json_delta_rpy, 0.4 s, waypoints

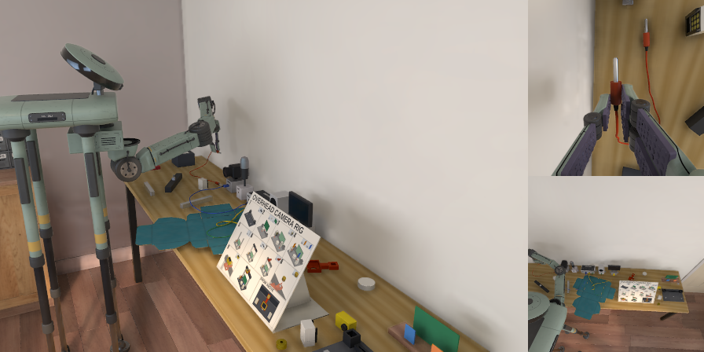R 692 441 173, 19 -1 -98, -95 -25 -18, 13. Base. Camera 226 -1933 796, 28 91 -31, 95 -30 0

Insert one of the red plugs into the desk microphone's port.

{"arm": {"position": {"x": -94.9, "y": -52.9, "z": 125.0}, "rotation": {"roll": 0.5, "pitch": -1.7, "yaw": 4.9}, "grip": 0.00}, "base": {"forward": 0.2, "left": 0.1, "turn_left": 0.0}}
